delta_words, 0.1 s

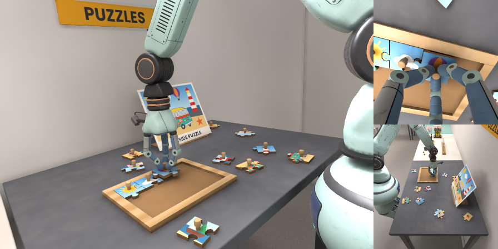R -81 249 609, -1 100 -1, 89 1 46, 8, tips 0 -11 146, 10 6 146, -11 6 146. Base. Camera 292, -2 23 97, 100 8 0

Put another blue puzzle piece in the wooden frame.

R left 1 down 5 tipaway 0 close 8t500508496i490494494m510494494 B500500500
